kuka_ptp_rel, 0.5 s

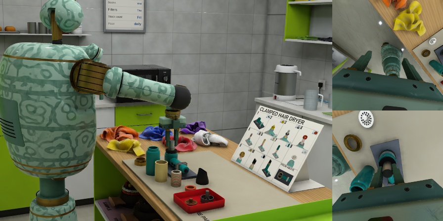R joints 78 29 -90 84 -133 98 -45, 501 -153 122, -1 0 -100, 94 -34 -1, 26. L joints 106 63 -97 123 133 -110 111, 376 270 287, -1 0 -100, 26 -96 0, 86. Torso joints 426. Base. Camera -750 -1437 647, 67 71 -21, 73 -68 3

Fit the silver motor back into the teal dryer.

R: PTP_REL {A1 -0.41, A2 -0.11, A3 -0.09, A4 -0.31, A5 -0.10, A6 -0.48, A7 0.09}
R: GRIP(17.1)
